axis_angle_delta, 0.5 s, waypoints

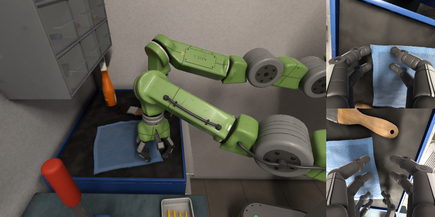R 705 -91 64, 7 1 -100, -94 -33 -7, 35, tips 18 -26 146, 18 25 146, -18 25 146, -18 -25 146. L 677 50 24, 0 0 -100, 89 45 0, 35, tips 18 25 147, 18 -25 147, -18 -25 147, -18 25 146. Camera 561 414 502, 18 -77 -61, -98 -22 -1

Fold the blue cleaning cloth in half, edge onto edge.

right position: 0.0 0.0 0.0; thumb: 0.0 0.0 0.0; index: 0.0 0.0 0.0; middle: 0.0 0.0 0.0; ring: 0.0 0.0 0.0
left position: 0.2 0.1 -0.7; gripper: 2.4; thumb: 0.0 -0.6 -0.2; index: 0.0 0.8 -0.2; middle: 0.0 0.8 -0.2; ring: 0.0 -0.8 -0.2
